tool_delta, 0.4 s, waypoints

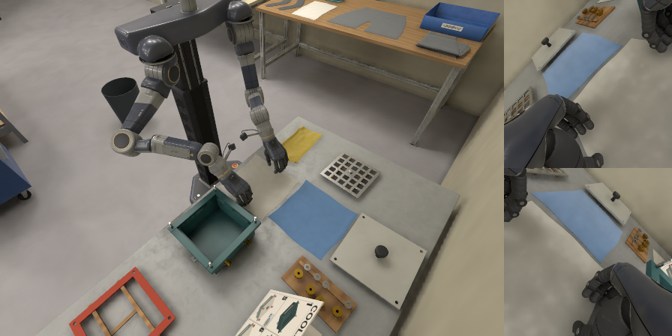R -89 889 604, 0 100 0, 84 0 -54, 35, tips 15 22 124, 21 72 125, 4 72 125, -13 72 121, -27 75 109. L 47 887 753, 0 100 0, -56 0 83, 36, tips 15 -22 124, 21 -72 126, 4 -72 125, -12 -73 122, -27 -75 110. Base. Camera 916, -4 76 65, 100 5 0

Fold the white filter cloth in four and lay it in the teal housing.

R500500510500500500501t500500500m500499500r500500500l500500500 L500500513500500500499t500500500i500500500m500500500r500500500l500500500 B500500500
